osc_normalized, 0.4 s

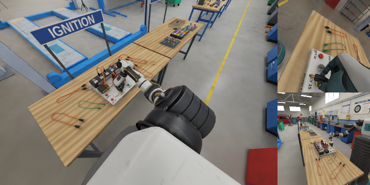R 457 -349 84, -3 1 -100, 30 95 0, 3, tips 15 33 124, 16 58 126, 6 44 64, -10 41 57, -21 40 52. Base. Head -52 55. Camera 37 -62 736, 35 -45 -82, -79 -61 0

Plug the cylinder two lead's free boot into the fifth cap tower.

[0.259, -0.252, 0.315, -0.095, -0.556, 0.144, 1.00, 0.000, 0.000, 0.000, 0.000, 0.000, 0.000, 0.000, 0.007, -0.002, 0.000, 0.000, 0.000, -0.002, 0.006, -0.005, 0.000, 0.000, 0.000, 0.000, 0.000]
